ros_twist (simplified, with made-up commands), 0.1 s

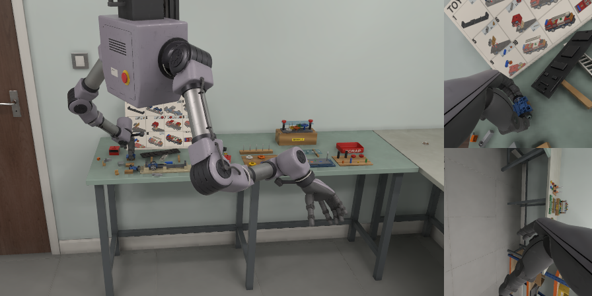R 321 -551 192, -23 -61 -76, 95 2 -30, 96, tips 15 -12 123, 26 105 124, 5 106 125, -16 106 122, -40 102 103. L 215 607 29, 0 0 -100, -49 -87 0, 43, tips 14 -17 124, 23 -74 125, 5 -75 125, -12 -41 57, -27 -38 53. Base. Camera -653 -1281 934, 56 73 -39, 80 -60 2

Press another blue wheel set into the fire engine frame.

right_twist: {linear: {x: 0.000, y: 0.000, z: 0.000}, angular: {x: 0.00, y: 0.00, z: 0.00}}
right_gripper: {position: 0.096}
right_thumb: {thumb_x: 0.000, thumb_y: 0.000, thumb_z: 0.000}
right_index: {index_x: 0.000, index_y: 0.000, index_z: 0.000}
right_middle: {middle_x: 0.000, middle_y: 0.000, middle_z: 0.000}
right_ring: {ring_x: 0.000, ring_y: 0.000, ring_z: 0.000}
right_little: {little_x: 0.000, little_y: 0.000, little_z: 0.000}
left_twist: {linear: {x: 0.025, y: -0.052, z: 0.118}, angular: {x: 0.00, y: 0.00, z: 0.00}}
left_gripper: {position: 0.028}
left_thumb: {thumb_x: 0.000, thumb_y: 0.000, thumb_z: 0.000}
left_index: {index_x: 0.000, index_y: 0.000, index_z: 0.000}
left_middle: {middle_x: 0.000, middle_y: 0.000, middle_z: 0.000}
left_ring: {ring_x: 0.000, ring_y: 0.000, ring_z: 0.000}
left_little: {little_x: 0.000, little_y: 0.000, little_z: 0.000}
cmd_vel: {linear: {x: 0.000, y: 0.000}, angular: {z: 0.00}}
